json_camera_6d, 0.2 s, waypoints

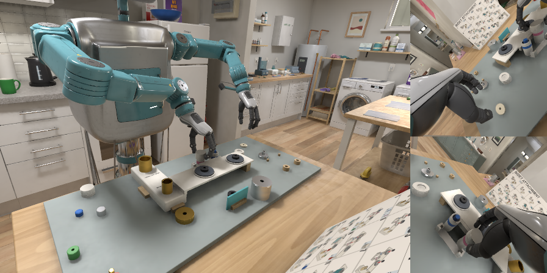R -13 53 759, -3 93 37, 79 25 -56, 42, tips 15 18 124, 24 75 125, 7 75 126. L 177 -55 962, -4 93 37, -51 -34 79, 52, tips 15 -13 124, 24 -80 125, 6 -80 126. Base. Camera 436, 5 -92 -39
{"right": {"position": [-0.013, 0.053, 0.759], "rotation": [0.617, -0.276, 0.737, 0.786, 0.253, -0.564], "gripper": 0.042, "thumb": [0.015, 0.018, 0.124], "index": [0.024, 0.075, 0.125], "middle": [0.007, 0.075, 0.126]}, "left": {"position": [0.177, -0.055, 0.962], "rotation": [-0.861, 0.157, -0.483, -0.506, -0.341, 0.792], "gripper": 0.052, "thumb": [0.015, -0.013, 0.124], "index": [0.024, -0.080, 0.125], "middle": [0.006, -0.080, 0.126]}, "base": [0.000, 0.000, 0.000]}

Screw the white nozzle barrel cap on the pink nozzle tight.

{"right": {"position": [-0.013, 0.053, 0.759], "rotation": [0.211, -0.371, 0.905, 0.977, 0.112, -0.182], "gripper": 0.042, "thumb": [0.015, 0.018, 0.124], "index": [0.024, 0.075, 0.125], "middle": [0.007, 0.075, 0.126]}, "left": {"position": [0.177, -0.055, 0.962], "rotation": [-0.861, 0.157, -0.483, -0.506, -0.342, 0.792], "gripper": 0.052, "thumb": [0.016, -0.013, 0.125], "index": [0.024, -0.080, 0.125], "middle": [0.006, -0.080, 0.126]}, "base": [0.000, 0.000, 0.000]}
